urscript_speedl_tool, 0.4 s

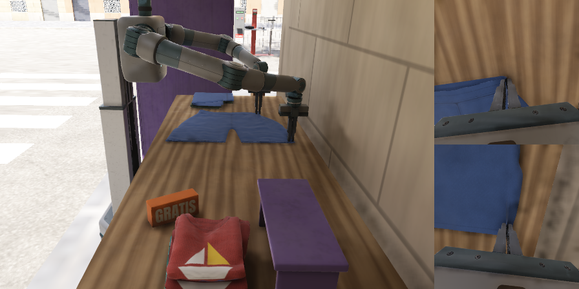R 355 579 1472, 0 100 1, 100 0 -2, 4. L 248 577 1903, 0 100 -1, 100 0 -2, 6. Base. Camera 593, 0 38 92, 100 -1 0

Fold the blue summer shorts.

speedl(in_tool([-0.001, -0.012, 0.000, -0.01, 0.00, 0.00]), a=5) # right
rq_move(255) # right
speedl(in_tool([0.000, -0.012, -0.001, 0.00, -0.01, 0.00]), a=5) # left
rq_move(241) # left
set_base([0.000, 0.000, 0.000])
